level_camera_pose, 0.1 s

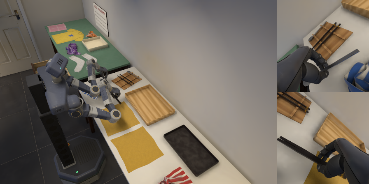R -210 1266 1369, 0 100 0, 87 0 50, 11, tips 15 31 124, 24 57 126, 6 57 125, -10 43 56, -22 42 51. L -347 1247 1649, 0 100 0, -86 0 -50, 5, tips 15 -36 124, 24 -55 126, 7 -56 125, -11 -43 56, -22 -42 51. Base. Camera 2159, 0 66 75, 100 0 0
R447816592500600500587500550011t500500500i500500500m500500500r500500500l500500500 L413812662500600500414500450005t500500500i500500500m500500500r500500500l500500500 B500500500

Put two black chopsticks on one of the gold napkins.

R447816592500600500587500550000t501514496i499493498m500493497 L413812662500600500414500450000t502483494i498509496m499508496 B498496500
